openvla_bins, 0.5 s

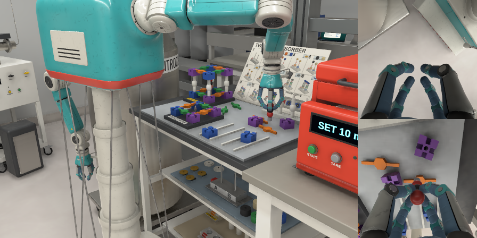R 337 -46 1274, 5 94 33, -29 33 -90, 14, tips 0 -14 122, 14 0 122, 0 13 122, -13 0 122. L -457 287 1706, 4 94 34, 76 19 -62, 20, tips 0 17 123, 17 0 123, 0 -17 123, -17 0 123. Base. Camera 1361, -4 -94 -34

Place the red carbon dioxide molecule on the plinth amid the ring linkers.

52 105 167 128 118 124 0 128 127 129 130 128 129 128 130 130 126 128 129 128 128 128 128 128 128 40 128 128 128 128 128 128 128 128 128 128 128 128 128 128 128
